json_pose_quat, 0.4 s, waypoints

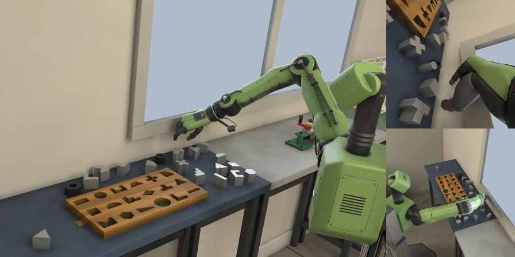R 594 -405 78, 43 -34 -83, 75 65 13, 26, tips 15 18 124, 15 74 126, 7 44 74, -10 40 67. Camera 280 1242 786, 16 -92 -37, -97 -21 12
{"arm": {"position": [0.594, -0.405, 0.078], "rotation": [0.281, 0.415, 0.863, -0.061], "gripper": 0.026, "thumb": [0.015, 0.018, 0.124], "index": [0.015, 0.074, 0.126], "middle": [0.007, 0.044, 0.074], "ring": [-0.010, 0.040, 0.067]}}

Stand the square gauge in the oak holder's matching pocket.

{"arm": {"position": [0.603, -0.392, 0.078], "rotation": [0.283, 0.405, 0.868, -0.056], "thumb": [0.015, 0.018, 0.125], "index": [0.015, 0.075, 0.126], "middle": [0.007, 0.044, 0.075], "ring": [-0.010, 0.040, 0.066]}}
